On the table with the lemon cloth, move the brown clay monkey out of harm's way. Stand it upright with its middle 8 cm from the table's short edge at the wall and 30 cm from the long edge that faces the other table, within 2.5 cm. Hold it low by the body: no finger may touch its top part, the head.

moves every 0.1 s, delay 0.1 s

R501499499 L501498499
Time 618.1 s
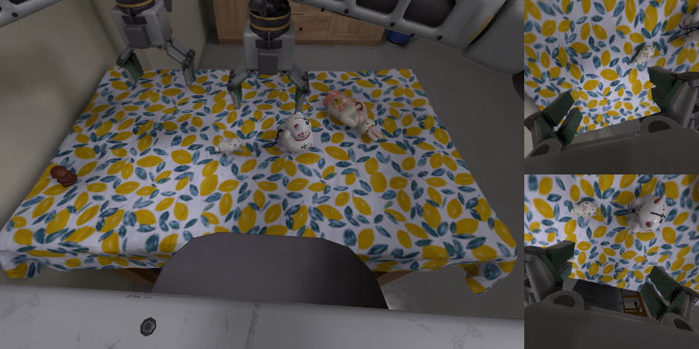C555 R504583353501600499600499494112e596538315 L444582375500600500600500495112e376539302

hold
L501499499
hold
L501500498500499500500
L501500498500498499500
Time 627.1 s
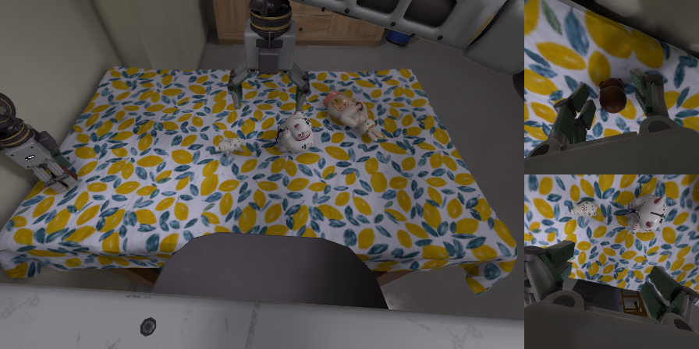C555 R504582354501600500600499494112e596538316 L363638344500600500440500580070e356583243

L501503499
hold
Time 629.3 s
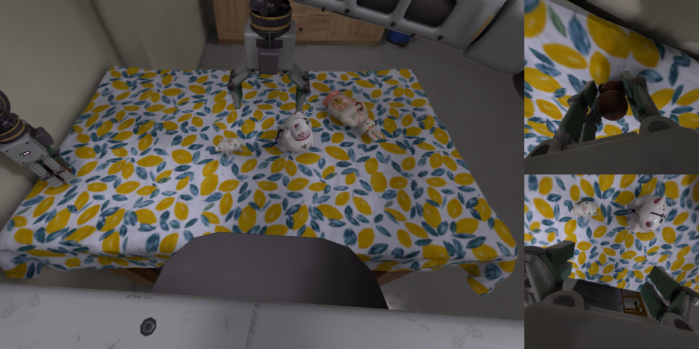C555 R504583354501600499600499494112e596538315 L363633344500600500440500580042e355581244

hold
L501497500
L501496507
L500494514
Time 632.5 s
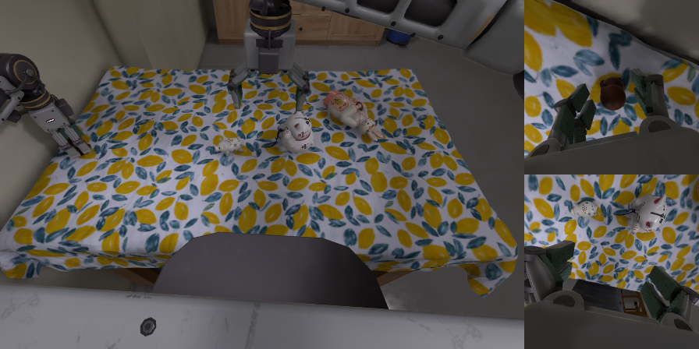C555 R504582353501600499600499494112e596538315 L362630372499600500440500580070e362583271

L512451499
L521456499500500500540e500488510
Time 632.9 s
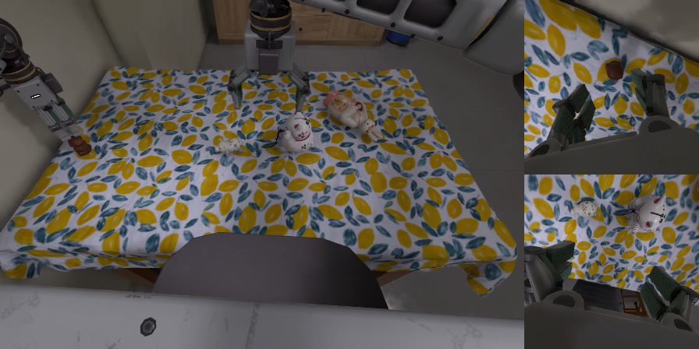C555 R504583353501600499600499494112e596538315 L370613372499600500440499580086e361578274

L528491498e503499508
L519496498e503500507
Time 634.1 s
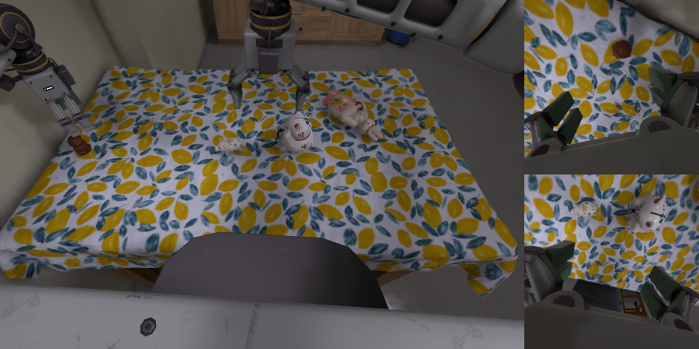C555 R504582353501600500600499494112e596538315 L378611372500600500440500580112e361576275

hold
hold
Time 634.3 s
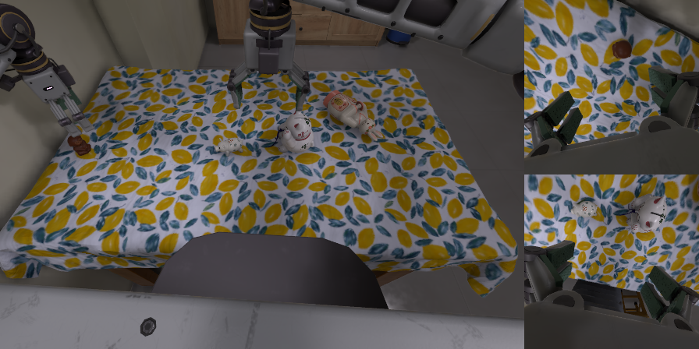C555 R504582353501600499600499494112e596538315 L378611372500600500440500580112e361576275

done
